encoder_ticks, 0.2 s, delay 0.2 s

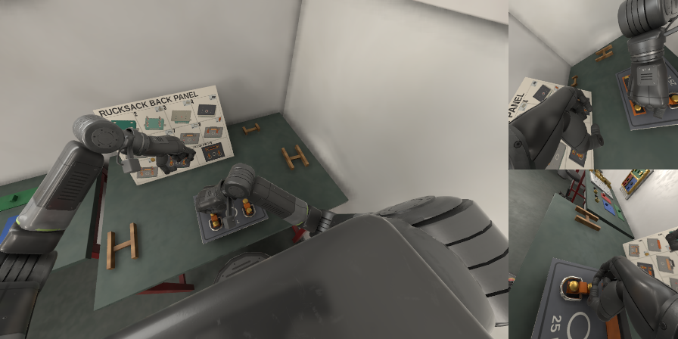R joints 14 14 -41 119 31 -82 -13, 312 21 894, 1 2 -100, 42 91 2, 0, tips 17 41 103, 20 52 104, 6 45 62, -11 43 56, -22 42 50. L joints 52 31 -46 103 73 -80 -19, 442 63 1023, 0 -1 -100, -29 96 0, 15, tips 17 -26 106, 17 -68 108, 7 -43 74, -10 -40 66, -21 -39 60. Torso joints 384. Base. Head -23 55. Camera 56 -28 1465, 53 -22 -82, -39 -92 0
2203,2204,1583,3406,2404,1113,1896,0,17,41,103,20,52,104,6,45,62,-11,43,56,-22,42,50,2637,2399,1523,3221,2877,1137,1837,15,17,-26,106,17,-68,108,7,-43,74,-10,-40,66,-21,-39,60,384,0,0,2048,1788,2673

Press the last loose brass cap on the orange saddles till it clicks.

2197,2206,1578,3394,2399,1119,1892,0,22,66,87,25,30,89,6,45,62,-11,43,56,-22,42,51,2638,2398,1523,3220,2879,1136,1837,15,17,-25,106,17,-68,107,7,-44,74,-10,-40,66,-21,-39,60,383,0,0,2048,1788,2673
